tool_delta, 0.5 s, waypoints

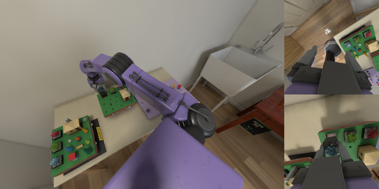R -312 554 464, 0 100 0, 87 0 49, 45. L -523 376 -106, 0 100 0, 26 0 97, 94. Base. Head -45 53. Camera 717, 0 80 60, 100 0 0

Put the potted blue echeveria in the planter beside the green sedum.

R501501537500500500498 L500500500 B500500500
